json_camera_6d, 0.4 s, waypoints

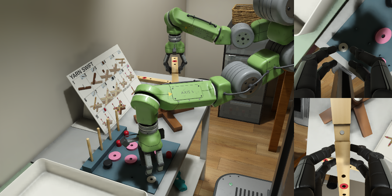R 139 -141 1314, 6 86 50, -99 1 10, 25, tips 19 -21 146, 18 20 146, -18 20 146, -18 -21 146. L 12 223 875, 5 87 49, -31 -46 83, 27, tips 19 22 147, 18 -22 147, -18 -21 147, -18 21 147. Base. Camera 703, -5 -87 -49
{"right": {"position": [0.139, -0.141, 1.314], "rotation": [-0.086, 0.503, -0.860, -0.995, 0.006, 0.103], "gripper": 0.025, "thumb": [0.019, -0.021, 0.146], "index": [0.018, 0.020, 0.146], "middle": [-0.018, 0.020, 0.146], "ring": [-0.018, -0.021, 0.146]}, "left": {"position": [0.012, 0.223, 0.875], "rotation": [-0.950, 0.196, -0.244, -0.308, -0.457, 0.835], "gripper": 0.027, "thumb": [0.019, 0.022, 0.147], "index": [0.018, -0.022, 0.147], "middle": [-0.018, -0.021, 0.147], "ring": [-0.018, 0.021, 0.147]}, "base": [0.000, 0.000, 0.000]}

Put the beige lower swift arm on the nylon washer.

{"right": {"position": [0.092, -0.065, 1.258], "rotation": [0.345, 0.452, -0.823, -0.938, 0.210, -0.277], "gripper": 0.010, "thumb": [0.019, 0.009, 0.130], "index": [0.018, -0.022, 0.119], "middle": [-0.018, -0.023, 0.119], "ring": [-0.018, 0.022, 0.119]}, "left": {"position": [0.012, 0.223, 0.874], "rotation": [-0.950, 0.196, -0.243, -0.308, -0.457, 0.835], "gripper": 0.027, "thumb": [0.018, 0.021, 0.147], "index": [0.018, -0.021, 0.147], "middle": [-0.018, -0.021, 0.147], "ring": [-0.018, 0.021, 0.147]}, "base": [0.000, 0.000, 0.000]}
